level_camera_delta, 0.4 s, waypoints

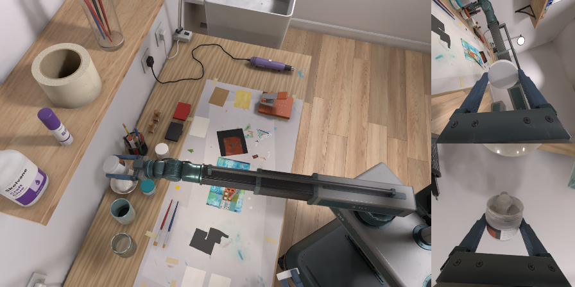R -371 1079 494, -97 17 15, -15 -1 -99, 66. L 230 1036 111, -26 0 97, 25 -97 6, 65. Camera 1252, 1 88 48, 100 -1 0

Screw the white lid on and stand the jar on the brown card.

R496496502500500502490 L500500500500500500490
